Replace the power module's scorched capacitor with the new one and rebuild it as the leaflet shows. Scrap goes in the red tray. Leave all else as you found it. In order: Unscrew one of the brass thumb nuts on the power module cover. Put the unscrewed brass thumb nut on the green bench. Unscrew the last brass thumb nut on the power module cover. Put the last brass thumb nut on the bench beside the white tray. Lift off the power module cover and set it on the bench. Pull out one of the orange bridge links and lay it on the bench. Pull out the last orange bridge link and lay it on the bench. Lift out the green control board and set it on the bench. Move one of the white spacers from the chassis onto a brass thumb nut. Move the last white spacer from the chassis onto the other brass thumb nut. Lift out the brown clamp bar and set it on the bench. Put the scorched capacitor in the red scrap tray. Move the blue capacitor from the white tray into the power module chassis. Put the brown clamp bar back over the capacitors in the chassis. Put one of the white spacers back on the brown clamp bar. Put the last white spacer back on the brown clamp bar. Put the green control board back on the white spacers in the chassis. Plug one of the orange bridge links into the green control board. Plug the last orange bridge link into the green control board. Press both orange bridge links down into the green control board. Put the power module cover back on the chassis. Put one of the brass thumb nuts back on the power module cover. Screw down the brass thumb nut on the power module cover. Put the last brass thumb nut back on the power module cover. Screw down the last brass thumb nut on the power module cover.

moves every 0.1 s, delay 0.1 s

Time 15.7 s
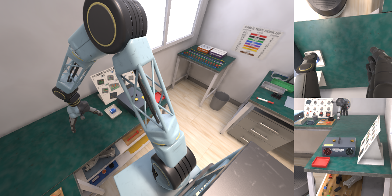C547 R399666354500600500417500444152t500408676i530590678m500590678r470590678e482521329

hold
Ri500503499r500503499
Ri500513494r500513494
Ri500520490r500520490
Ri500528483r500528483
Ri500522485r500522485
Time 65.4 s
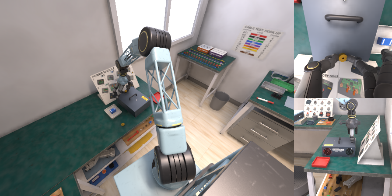C547 R448688451497600497431495427022t500476676i530612667m500521677r470612667e507551379

Ri500492505r500492505
R499500499i500492505r500492505
Ri500492505r500492505
Ri500492504m500487496r500492504
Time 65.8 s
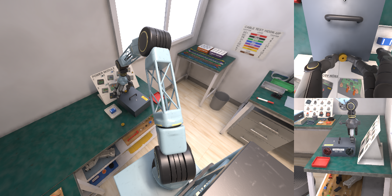C547 R448688451497600497431495427021t500476676i530603673m500521677r470603673e507551378

R499500499
hold
Ri500498501r500498501
R499500499500496500500
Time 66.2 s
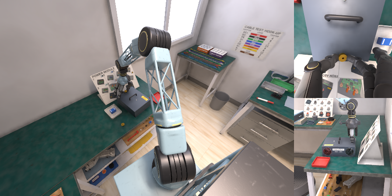C547 R447688451497600497431495427021t500476676i530596676m500521678r470596676e507551378

R499499499500490500500
R500498499499489500500
R500498499
R500497499500498500500
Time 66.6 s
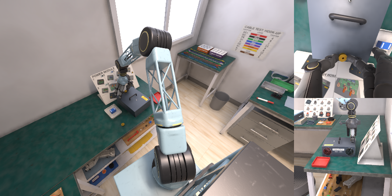C547 R448687450497600496440495420022t500476676i530595676m500521678r470595676e508551379

R500495499
R500493500
R500492500
R501493501
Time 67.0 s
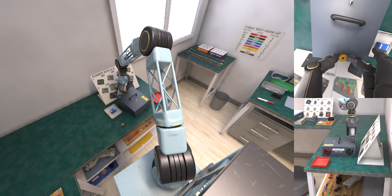C547 R447685450497600496441495419022t500476676i530595676m500521678r470595676e509550378

hold
hold
hold
R498496493
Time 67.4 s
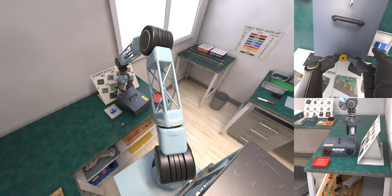C547 R448684450497600496441495419022t500476676i530595676m500521678r470595676e509550378

R495492484500501501500
R491493471500502501500
R488497461
R486500454499502500500
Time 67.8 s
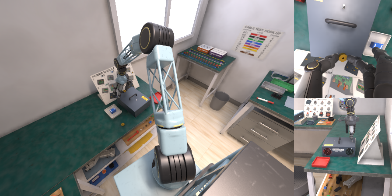C547 R446682444496600496440495420022t500476676i530595676m500521678r470595676e509545374

R485501451499502500500
R486502449499502501500
R486503447499502501500
R488506447499502501500
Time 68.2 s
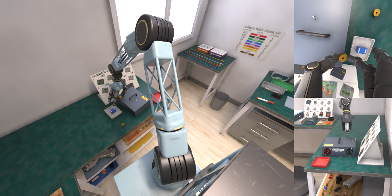C547 R439683420495600496437494422021t500476676i530595676m500521678r470595676e505535363

R490509447499502501500
R490512448499502501500
R490514449499502500500
R489518453499502500500
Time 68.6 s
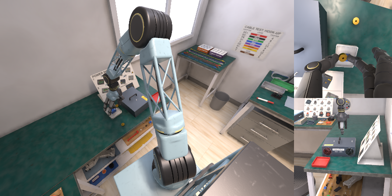C547 R435687398494600496435493425021t500476676i530595676m500521678r470595676e500531356

R489522458499502501500
R492528466499502501500
R494532475500502501500
R495531485
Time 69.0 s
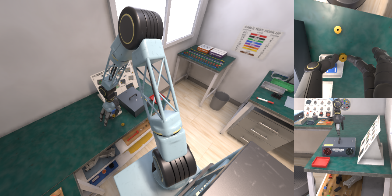C547 R431698381493600495432492427021t500476676i530595676m500521678r470595676e491533355

R497527493
R499520498
R500514500500501500500
R500507500
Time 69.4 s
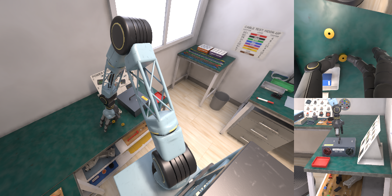C547 R430708378493600495432492427021t500476676i530595676m500521678r470595676e485538358

hold
R500500500
hold
Rt500508498m500490497
Rt500503499m500496499
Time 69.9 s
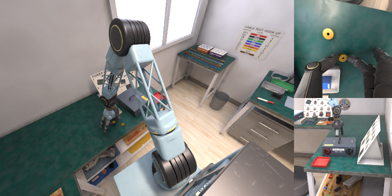C547 R430710378493600496431492428021t500477676i530595676m500521678r470595676e484539359

Rt500499500m500501500
hold
Rt500499500
Rt500498500m500500499
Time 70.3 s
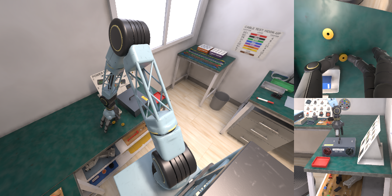C547 R430710378493600496431492428024t500476676i530595676m500523678r470595676e484539359

Rt500496500m500502499
Rt500491500i500510495m500507500r500510495
Rt500490500i500517491r500517491
Rt500491500i500519489r500523486
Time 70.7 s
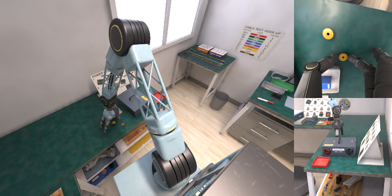C547 R430710378493600496431492428029t500473675i530597676m500525678r470597676e484539359

Rt500493500i500516489m500501500r500516489
Rt500495501i500511491r500510492
Ri500510492r500507494
Rr500506495
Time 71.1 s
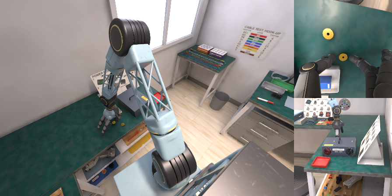C547 R430709378493600496431492428041t500466675i530619662m500530678r470619662e484539359

Rt500499501
R501499500i500501499
R500492500500501500500t500500501
R500484501500503500500t500502500
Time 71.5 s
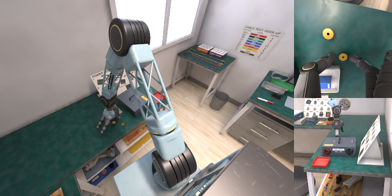C547 R430709378493600496431492428042t500465676i530624658m500530678r470624657e485538358

R501477501500508500500t500503500i500502498
R502473503500514500500
R504470506499517500500
R506470511499518500500
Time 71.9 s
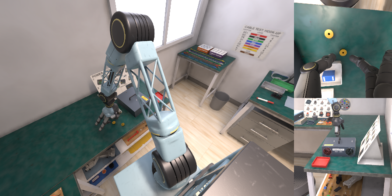C547 R430700379493600497423492436040t500467676i530623659m500530678r470624657e488532353

R508472516500519499500
R510474518500519499500
R513476520500519499500
R516478523500519500500
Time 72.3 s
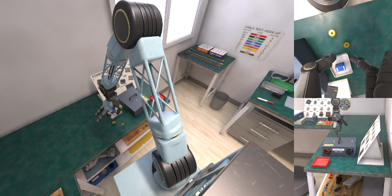C547 R434687386492600499407493463039t500467676i530623659m500530678r470624657e495524344

R517482523499519500500
R518486524499518499500
R520489525500518499500
R520492526500519499500
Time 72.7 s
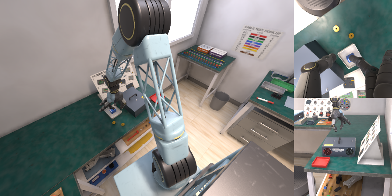C547 R441680397493600500401493491039t500467676i530623659m500530678r470624657e499522342

R520494527500519499500
R519495528500518499500
R520496528500518499500
R520496528500519500500
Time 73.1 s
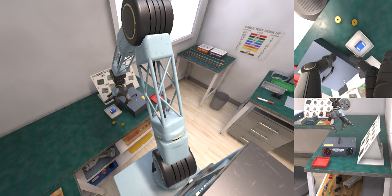C547 R449677407494600502401494515039t500467676i530623659m500530678r470624657e500522343

R519497529500519500500
R519498529500519499500
R519500528500518499500
R519500527500518500500
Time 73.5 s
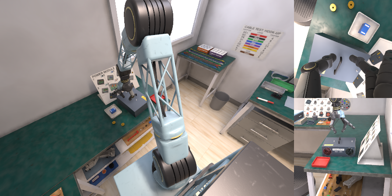C547 R458676421495600503411495546039t500467676i530623659m500530678r470624657e500525348

R518501524500516500500
R514502520500514500500
R510502516500511499500
R509501512500508499500
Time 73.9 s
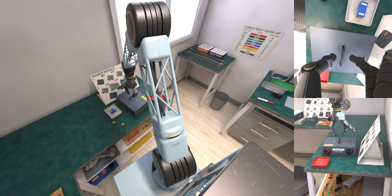C547 R465676430496600503424495565039t500467676i530623659m500530678r470624657e500528351

R505500506501504500500
R501500502
hold
hold
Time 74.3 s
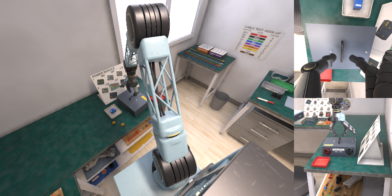C547 R467677433496600504428495569039t500467676i530623659m500530678r470624657e500528352

R501507501e495503503
R501513501
R501516500
R502514500
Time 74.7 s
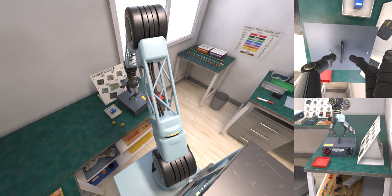C547 R467680433496600504428495569039t500467676i530623659m500530678r470624657e498530354

R501511499
R500509499
hold
hold
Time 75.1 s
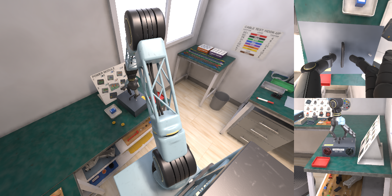C547 R467685433496600504428495569039t500467676i530623659m500530678r470624657e497531356

hold
R500500500t500504499i500502498m500497500
Rt500506499m500495500
Rt500506500
Rt500505500m500495500
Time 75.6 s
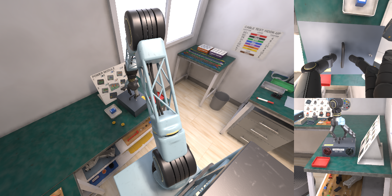C547 R467685433496600504428495569032t500471676i530622659m500526678r470624657e497531356

Rt500504500m500495500
Rt500505500m500495500
Rt500505500m500495500
Rt500505500m500495500
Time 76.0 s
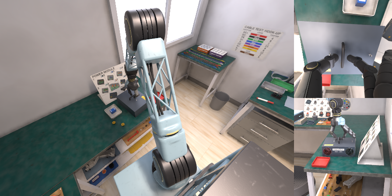C547 R467685433496600504428495569022t500476676i530622659m500521678r470624657e497531356

Rt500505500m500495500
Rt500505500m500495500
Rt500505500m500495500
Rt500505500m500495500
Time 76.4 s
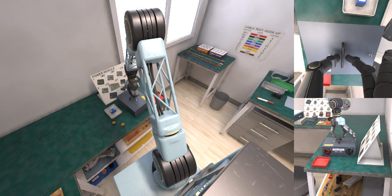C547 R467685433496600504428495569010t500482676i530622659m500515678r470624657e497531356

Rt500505500m500495500
Rt500504498i500502498m500493497
Rt500514493i500499501m500477488r500497503
Rt500524487i500496504m500464478r500493506
Rt500526486i500493506m500461476r500491508
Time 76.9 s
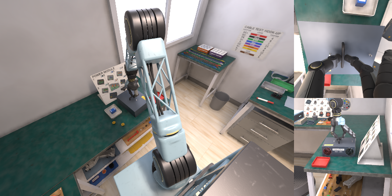C547 R467685433496600504428495569004t500485675i530621661m500512678r470623659e497532356

Rt500526486i500491507m500461476r500492506
Ri500492506r500492506
Rt500525487i500494504r500493505
Ri500496503
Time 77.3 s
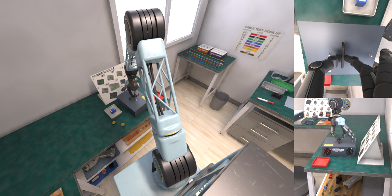C547 R467685433496600504428495569003t500485675i530611668m500512677r470610669e497532356

Ri500496502
Ri500496502r500501499
R500498501
Ri500495503
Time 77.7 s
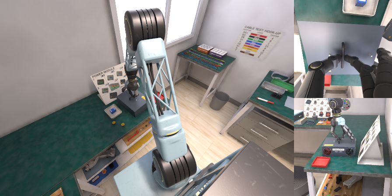C547 R467685433496600504428495569003t500485675i530605671m500512677r470604673e497532356

Ri500494503
hold
hold
R501493500i500496502
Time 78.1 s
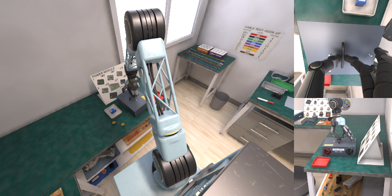C547 R467685433496600504428495569003t500485675i530599674m500512677r470603673e497532356

R501487500
R501484500
R500483499
R499489500
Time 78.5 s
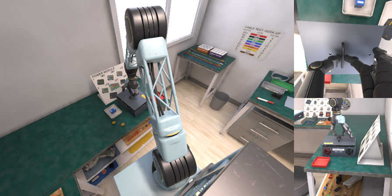C547 R467680433496600504428495569003t500485675i530597676m500512677r470603674e499529353

R499494500
hold
hold
hold
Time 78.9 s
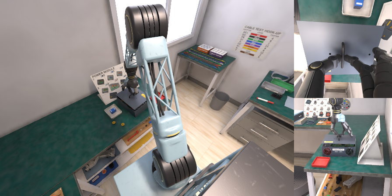C547 R467679433496600504428495569003t500485675i530596676m500512677r470603674e499529353

hold
R500499500
R500500499
hold
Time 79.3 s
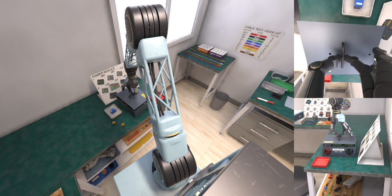C547 R467679433496600504428495569003t500485675i530596676m500512677r470603674e499529353

hold
hold
R492497492
R483495483
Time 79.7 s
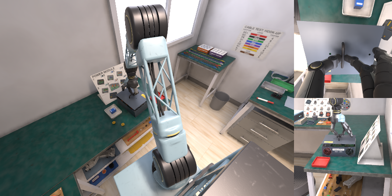C547 R467679433496600504428495569003t500485675i530596676m500512677r470603674e498529353

R473493472
R467494465
R464495461
R462497459
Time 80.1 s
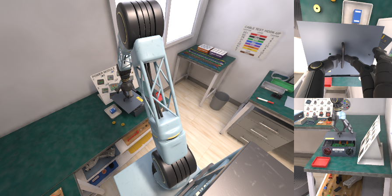C547 R453677418496600504428494569003t500485675i530596676m500512677r470603674e493525344

R461500459
R460502461
R460503460499499500500
R461503459
